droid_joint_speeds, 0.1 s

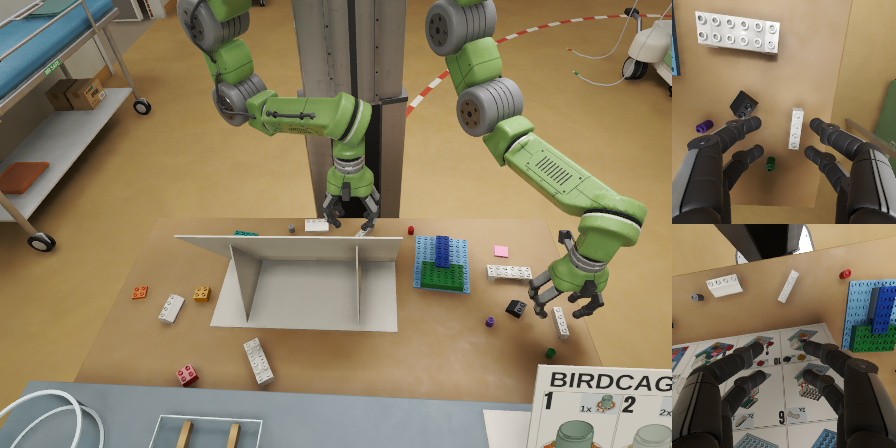R joints -42 -46 39 113 129 136 101, 231 -65 160, 0 0 -100, 35 94 0, 43, tips 19 -30 146, 18 29 146, -18 29 146, -18 -30 146. L joints 16 -7 41 55 146 108 28, 471 312 63, 0 0 -100, 20 98 0, 53, tips 18 36 147, 18 -33 147, -18 -32 147, -18 33 147. Torso joints 800. Base. Camera 842 -151 802, -68 5 -73, 15 99 -7

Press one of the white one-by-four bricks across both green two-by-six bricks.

[-0.01, 0.00, 0.00, 0.01, 0.00, 0.00, 0.01, 0.66, 0.000, 0.000, 0.000, 0.000, 0.000, 0.000, 0.000, 0.000, 0.000, 0.000, 0.000, 0.000, 0.05, 0.19, -0.15, -0.15, 0.08, -0.16, 0.02, 0.61, 0.000, -0.021, 0.000, 0.000, -0.035, 0.010, 0.000, -0.047, 0.010, 0.000, 0.035, 0.010, 0.000, 0.000, 0.000, 0.00]
